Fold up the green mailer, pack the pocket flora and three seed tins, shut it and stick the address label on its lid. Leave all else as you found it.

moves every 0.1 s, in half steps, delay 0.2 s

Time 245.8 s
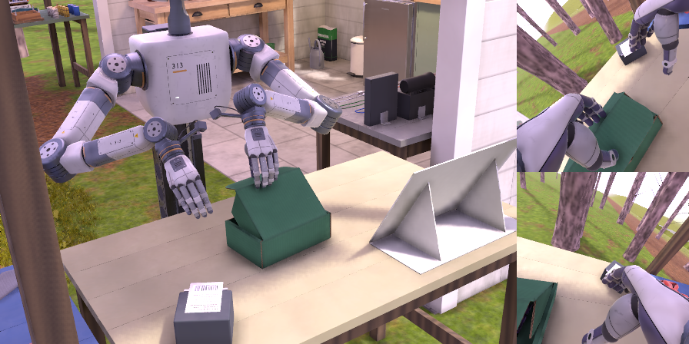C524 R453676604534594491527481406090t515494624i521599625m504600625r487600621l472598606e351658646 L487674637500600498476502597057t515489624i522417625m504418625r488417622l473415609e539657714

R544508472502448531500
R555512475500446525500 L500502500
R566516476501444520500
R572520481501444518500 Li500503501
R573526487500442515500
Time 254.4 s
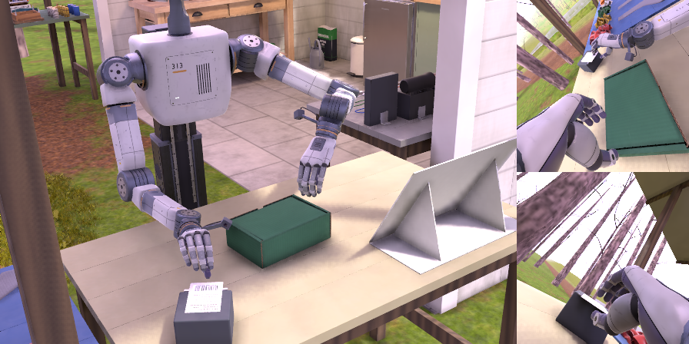C524 R457699563522549416512413452024t515528624i521567625m504566625r487567622l472569609e393694681 L525682637500600500554500584056t515488625i521418625m504418625r488417622l473415609e556649735

R500504461
R500502475
hold
R500500500
L500500500
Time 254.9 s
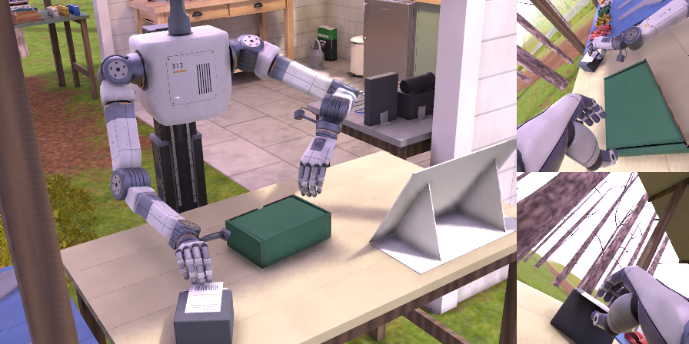C524 R457700553523549416513413452024t515528624i521567625m504566625r487567622l472569609e392689670 L525682638500600500554500584056t515488625i521418625m504418625r488417622l473415609e556650735

Rt500505500i500495500m500495500r500494500l500495500
hold
Rt500505500i500495500m500495500r500494500l500495500
Rt500504500i500495500m500495500r500494500l500495500
Rt500504500i500495500m500495500r500494500l500495500
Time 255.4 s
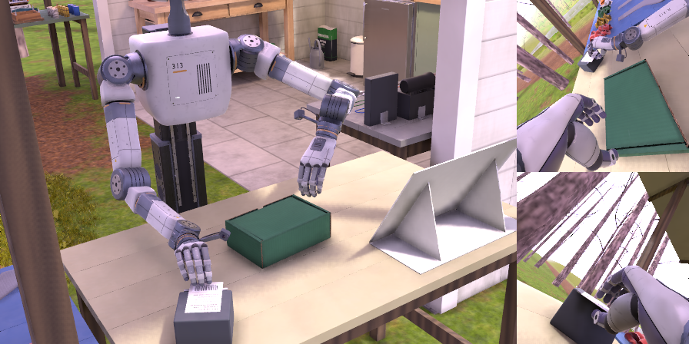C524 R457700553523550416513413452019t515530624i521564625m504563625r487564622l472567609e392689670 L525682637499600500554500584056t515488625i521418625m504418625r488417622l473415609e556650735

Rt500504500i500495500m500495500r500494500l500495500
Rt500505500i500495500m500495500r500494500l500495500
Rt500505500i500495500m500495500l500495500
Rt500505500i500495500m500495500l500495500
Rt500503499i500498499m500499499r500496499l501494500
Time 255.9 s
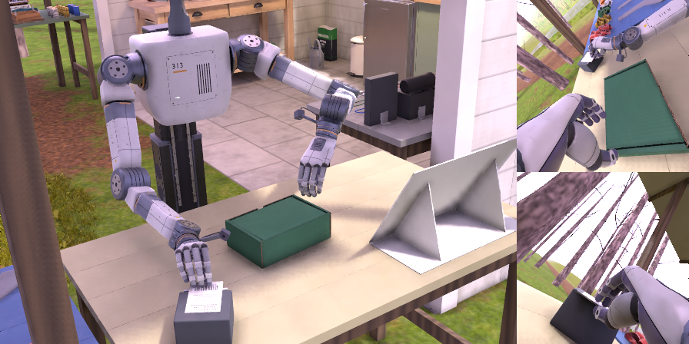C524 R457700553523550416513413452003t515537625i521556626m504555625r487554622l472558609e392689670 L525682637499600500554500584056t515488625i521418625m504418625r488417622l473415609e556650735

Rt501507497i500497498m501499498
Rt501512495i499495497m501498498r501498499
Rr501498499
Ri499494498m500496499
Rt501509497i500493498m500496498
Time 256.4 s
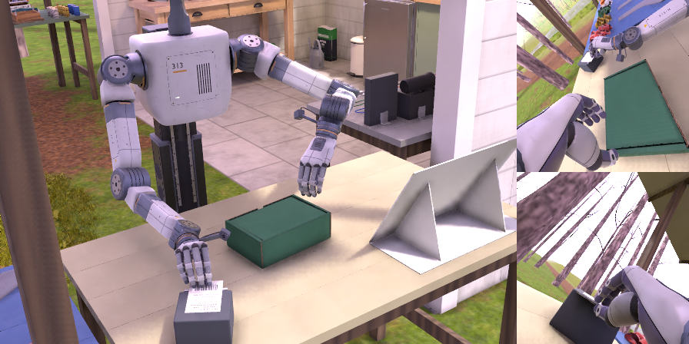C524 R457700553523549416513413452000t515540624i521554625m504554625r487551622l473551609e392689669 L525682637499600500554500584056t515488625i521418625m504418625r488417622l473415609e556650735

hold
hold
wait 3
R500500500
R499482496
R500464494e499498496
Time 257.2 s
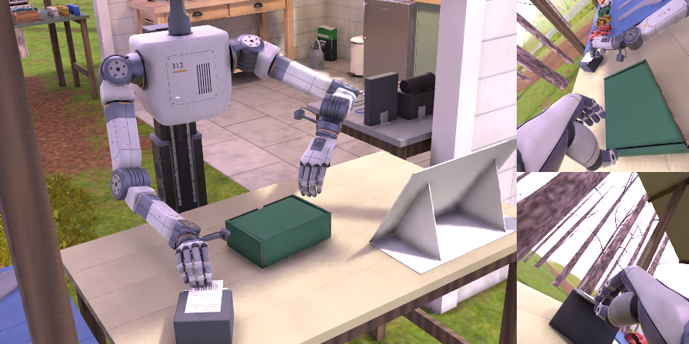C524 R457700553523549416513413452000t515540624i521554626m504553625r487551622l473550609e392689669 L525682638500600500554500584056t515488625i521418625m504418625r488417622l473415609e556650735

R501446487e492492486
R500438485e486486477
R501432481e483482467
R501430481e486480469
R504424493500498500500e488486478
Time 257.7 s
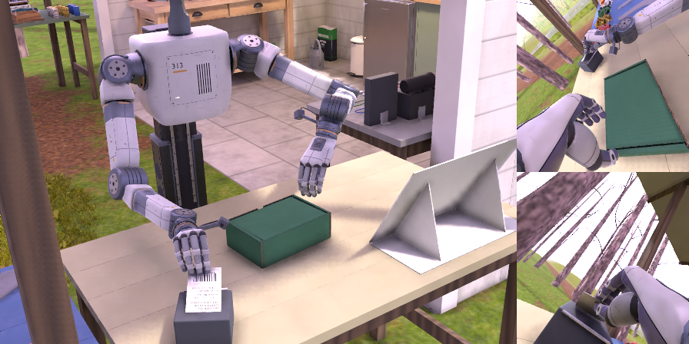C524 R457689550523550416513413452000t515541624i521553625m504553624r488549621l473550609e391687667 L525682637499600500554500584056t515488625i521418625m504418625r488417622l473415609e556650735

R510428516500494500500 L500500500
R522452554500488500500
R535484586500482500500
R542500605500478500500
R542502605500478500500e463522532
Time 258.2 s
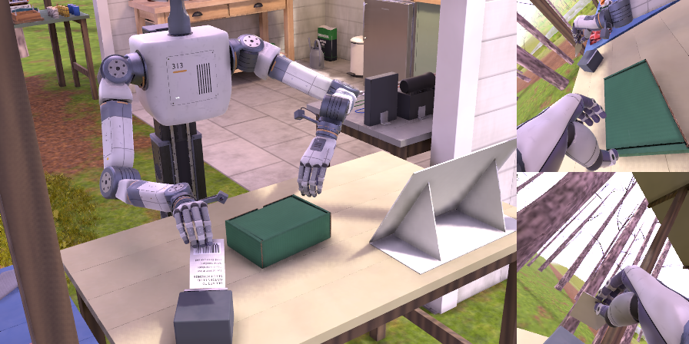C524 R461674555528550418516413453000t515541624i521553625m504553624r488549621l473550609e387685663 L525682637499600500554500584056t515488625i521418625m504418625r488417622l473415609e556650735

R541502603500478500500e464518528
R541502601500478500500e470514527
R541502603500478500500e475514529
R542502605500478500500e479512528
R542502605500478500500e482512525
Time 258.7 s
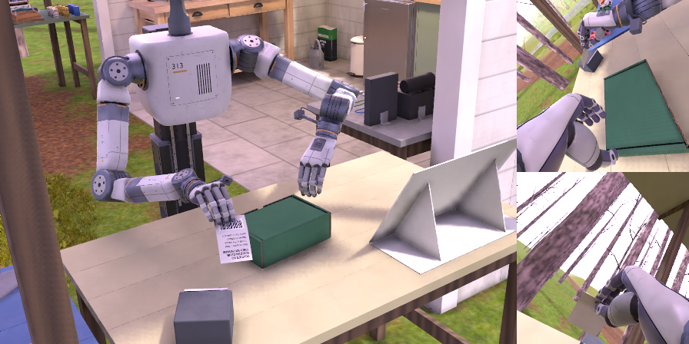C524 R471674579541550424524413456000t515541624i521553625m504553624r488549621l473550609e378691672 L525682638499600500554500584056t515488625i521418625m504418625r488417622l473415609e556650735

R541502603499478498500e486510524
R543502602501478498500e490510523
R543502602502478499500
R543500602500478500500
R540502599500478500500
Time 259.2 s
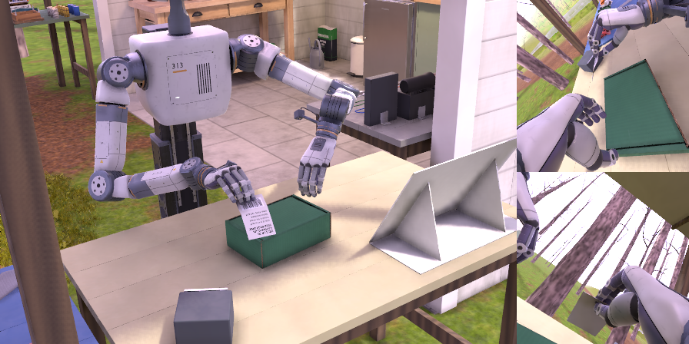C524 R483674609557550434532413462000t515541624i521553625m504553624r488549621l473550609e374694679 L525682637499600500554500584056t515488625i521418625m504418625r488417622l473415609e556650735

R535500586500482500500
R528500569500486500500i499493497m500498500
R516500539500492500500
R506500515500496500500
hold
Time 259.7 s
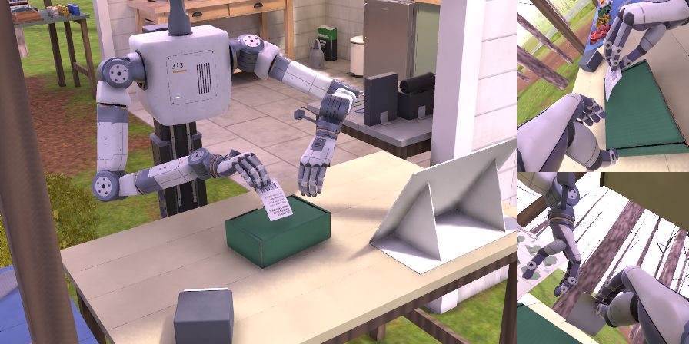C524 R493674631566550443537413467000t515541624i521553625m504553625r488549621l473550609e375696684 L525682638499600500554500584056t515488625i521418625m504418625r488417622l473415609e556650735

hold
R499524498e497504511 L481504482501502498500
R498546501 L459510461503506497500
R493558506502500501500 L440514443505508497500
R488556511503500503500 L434514437505510497500
